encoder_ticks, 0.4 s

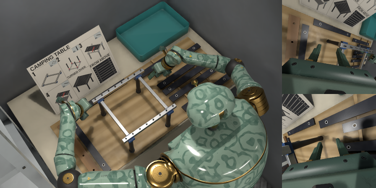R joints 57 36 -52 99 -145 88 28, 555 -136 99, 32 38 -87, -2 -91 -41, 46. L joints 101 60 -96 97 -99 68 18, 560 269 200, 31 -39 -87, -1 -91 41, 51. Torso joints 325. Base. Camera -181 475 1557, 41 -29 -86, -62 -79 -3
2694,2463,1454,3175,396,3048,2361,46,3200,2735,958,3153,926,2827,2255,51,325,0,0,2048

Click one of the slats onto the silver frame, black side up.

2646,2454,1531,3175,340,3123,2786,46,3193,2714,977,3148,885,2862,2770,51,326,0,0,2048
